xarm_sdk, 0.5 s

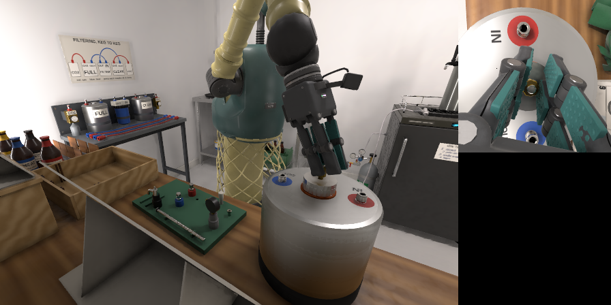R 865 -245 1056, 42 17 -89, 38 -92 1, 16. Camera 1137 -520 1219, -88 28 -38, 31 95 -1
arm.set_servo_cartesian([865.2, -245.2, 1055.6, 179.6, -26.5, 22.6])
arm.set_gripper_position(120)

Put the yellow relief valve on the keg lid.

arm.set_servo_cartesian([865.5, -245.6, 1053.8, 179.8, -26.4, 22.5])
arm.set_gripper_position(227)
